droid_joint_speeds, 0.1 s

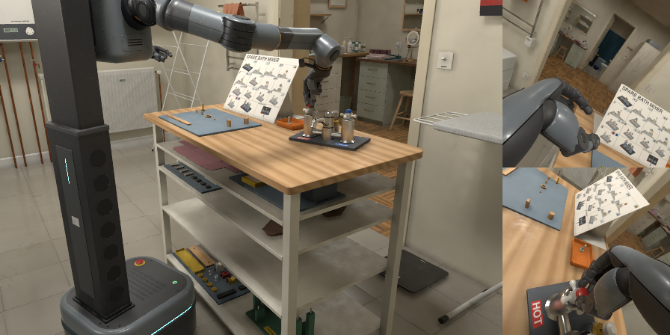R joints 14 74 -14 78 106 -67 -61, 526 -511 991, -1 0 -100, 65 76 -1, 11, tips 16 31 123, 25 59 125, 6 56 125, -14 43 57. L joints 1 72 -3 96 131 -36 11, 587 358 1109, 19 -91 -38, -98 -21 0, 19, tips 17 -22 124, 26 -71 125, 6 -44 75, -13 -40 67. Torso joints 780. Base. Camera -808 -1313 1288, 73 60 -34, 63 -78 -1

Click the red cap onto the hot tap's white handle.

[0.04, -0.09, -0.05, -0.11, -0.04, 0.01, -0.07, 1.00, 0.000, 0.000, 0.000, 0.000, 0.000, 0.000, 0.000, 0.000, 0.000, 0.000, 0.000, 0.000, 0.02, 0.00, -0.02, 0.00, -0.01, 0.01, 0.01, 0.80, 0.000, 0.000, 0.000, 0.000, 0.000, 0.000, 0.000, 0.000, 0.000, 0.000, 0.000, 0.000, 0.000, 0.000, 0.000, 0.00]
